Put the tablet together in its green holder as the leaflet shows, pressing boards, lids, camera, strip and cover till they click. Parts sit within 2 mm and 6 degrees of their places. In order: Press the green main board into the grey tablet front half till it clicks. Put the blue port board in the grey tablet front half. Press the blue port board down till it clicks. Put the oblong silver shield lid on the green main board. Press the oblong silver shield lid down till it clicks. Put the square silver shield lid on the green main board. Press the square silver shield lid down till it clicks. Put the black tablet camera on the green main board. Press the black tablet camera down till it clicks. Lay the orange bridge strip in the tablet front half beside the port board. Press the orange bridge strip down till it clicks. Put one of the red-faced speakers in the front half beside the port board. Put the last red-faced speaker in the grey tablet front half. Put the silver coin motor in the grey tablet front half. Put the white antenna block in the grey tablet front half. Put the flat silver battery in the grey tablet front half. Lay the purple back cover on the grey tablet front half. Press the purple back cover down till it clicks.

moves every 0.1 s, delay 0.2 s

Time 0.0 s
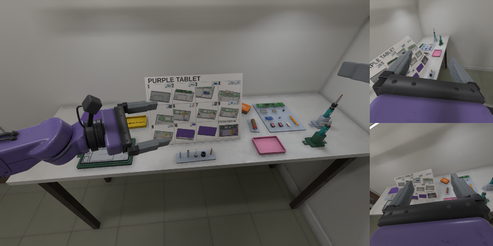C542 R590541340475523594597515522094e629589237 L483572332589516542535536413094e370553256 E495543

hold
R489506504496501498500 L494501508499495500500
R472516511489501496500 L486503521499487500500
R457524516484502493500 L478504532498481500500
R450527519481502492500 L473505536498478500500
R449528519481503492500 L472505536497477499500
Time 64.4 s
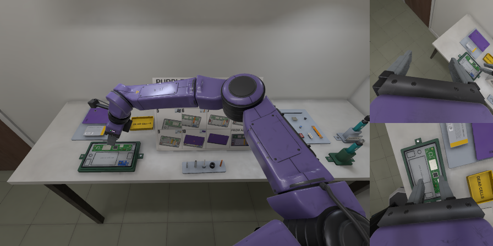C545 R433627356458590504508499600037e540559336 L359565284459577549577500564094e371569188 E474546

R565490487500508501500
R564491487500508500500
R565491488499508500500
R565492489499508500500
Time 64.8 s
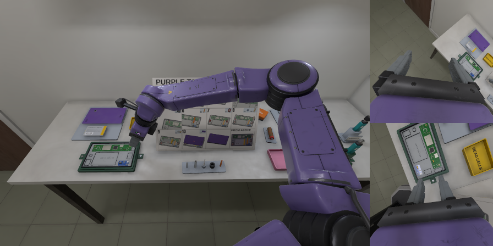C545 R456623352456589509519499598037e563553334 L359565284459577549577500564094e371569188 E474546

R566493490500508501500
R566496492500509501500
R566498493500509501500
R566499494500510501500
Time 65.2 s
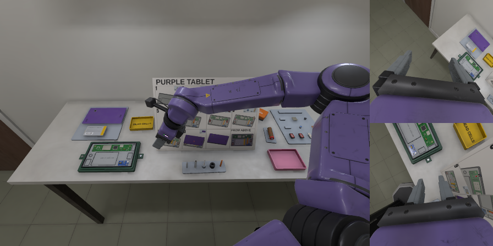C545 R479620348456589513528500596037e587555325 L359565284459577549577500564094e371569188 E474546

R566500495500510501500
R566500495500510500500
R566501495500510500500
R566501496500510500500
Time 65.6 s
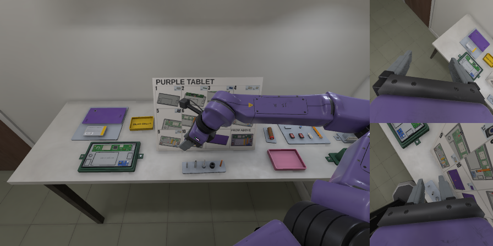C545 R502620346456587519540500592037e609571308 L359565284459577549577500564094e371569188 E474546

R566501497500511501500e520566430
R567501500500511501500
R568501503501512500500
R569501505501512500500
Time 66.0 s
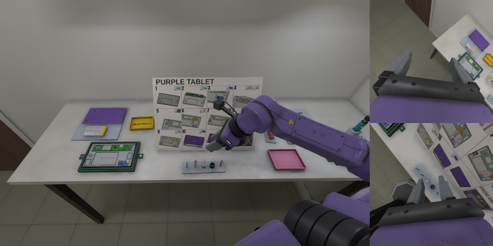C545 R525619344456586525551500586037e618596283 L359565284459577549577500564094e371569188 E474546

R568501506501512500500
R568501508500513501500
R568501509501513501500
R568501512501514501500
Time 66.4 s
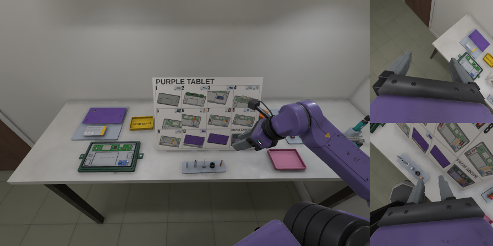C545 R549619346459585533562500578037e617604263 L359565284459577549577500564094e371569188 E474546

R568501515501514500500
R567501519501514501500
R566501522502515501500
R565500525502516501500
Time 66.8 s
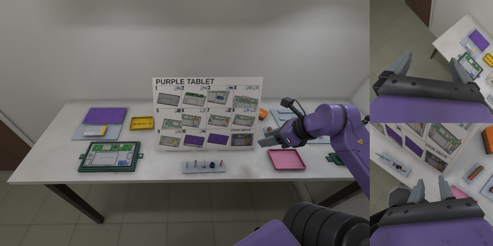C545 R573619351464584540574500567037e615606254 L359565284459577549577500564094e371569188 E474546

R564500528502516501500
R561500533502516501500
R559501537503517501500
R556501542503518500500
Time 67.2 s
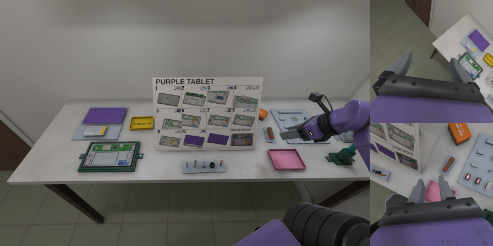C545 R595619359470582548585501552037e616606256 L359565284459577549577500564094e371569188 E474546

R553503545503518500500
R548506549503518500500
R543509553503518500500
R537513556504518500500
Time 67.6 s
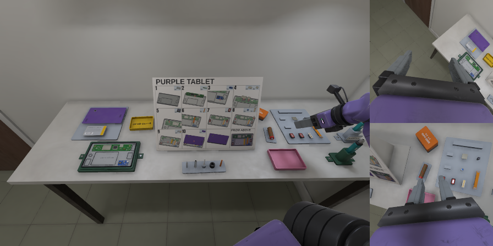C545 R615620374480580556594501533037e617604267 L359565284459577549577500564094e371569188 E474546

R533517557504518500500
R529521556503516500500
R526526552503515500500
R519534540502510499500
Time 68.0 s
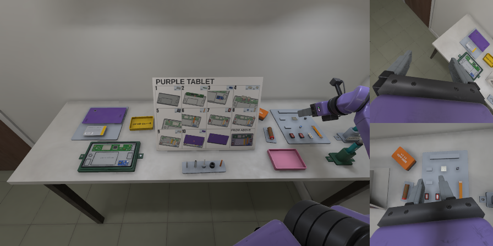C545 R627625394491578562599501513037e617601281 L359565284459577549577500564094e371569188 E474546

R512541527502506499500
R506535514
R503523505e499498504
R502510501e500498501
